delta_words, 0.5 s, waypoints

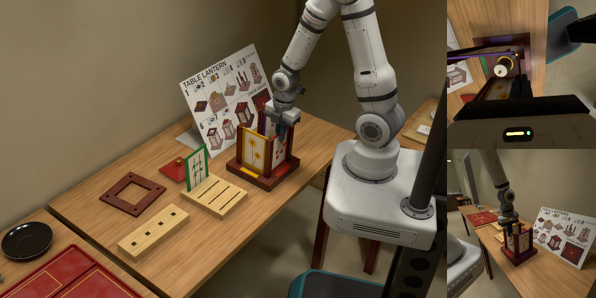R 194 1022 1396, -1 100 0, 77 1 -64, 2. Base. Camera 1193, 0 61 79, 100 0 0

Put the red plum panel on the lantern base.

R right 0 open 17 B500500500
